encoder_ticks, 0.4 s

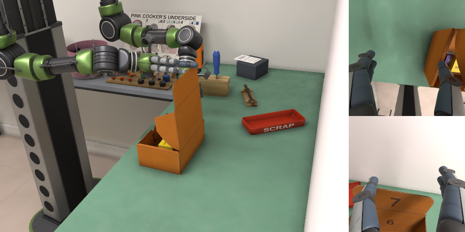R joints -18 -10 108 55 -32 18, 595 -33 326, 99 11 3, 9 -94 32, 126, tips 0 -73 147, 12 74 147, -12 74 147. L joints -2 3 92 36 -84 98, 511 153 99, 9 6 -99, 15 -99 -5, 126, tips 0 77 145, 12 -74 146, -12 -74 147. Torso joints 763. Base. Camera 1090 -876 696, -47 74 -48, 86 51 -5
1845,1932,3281,2675,1681,2258,126,0,-73,147,12,74,147,-12,74,147,2027,2083,3094,2453,1098,3163,126,0,77,145,12,-74,146,-12,-74,147,763,0,0,2048

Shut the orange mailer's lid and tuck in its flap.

1837,1905,3235,2868,1745,2008,126,0,-78,144,12,74,147,-12,73,147,2014,2087,3080,2427,1103,3173,126,0,73,147,12,-74,146,-12,-74,147,762,0,0,2048
